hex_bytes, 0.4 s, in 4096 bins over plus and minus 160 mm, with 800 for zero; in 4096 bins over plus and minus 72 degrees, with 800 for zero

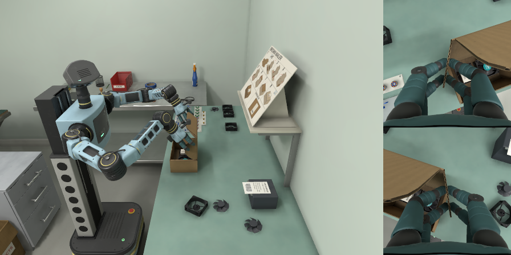R -28 719 1090, 55 81 19, 33 0 -94, 0, tips 19 -7 129, 19 5 131, -19 10 130, -19 -2 129. L -25 720 1331, 54 81 -21, -36 0 -93, 0, tips 19 8 129, 19 -5 131, -19 -10 130, -19 3 129. Base. Camera 1698, -1 49 87, 100 3 0

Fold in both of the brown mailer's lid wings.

7387187FA6B19069A1FFF7FC7EF8088007F77F480080080080080F7FD73B8F1802955908661FFF800800800800800800800800800800800800800800800
